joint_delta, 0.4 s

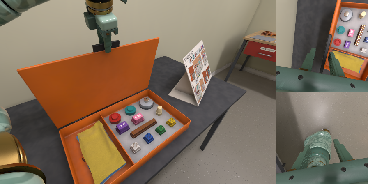R joints 132 57 -126 140 -108 85 -114, 336 -227 167, 0 1 -100, -24 -97 -1, 60. L joints 154 62 -119 105 144 -132 62, 462 412 393, 23 31 -92, -30 -88 -37, 34. Torso joints 292. Base. Head 36 38. Camera 155 50 540, 64 46 -61, 58 -81 0

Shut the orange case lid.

L515452480592512530602500 B500500500
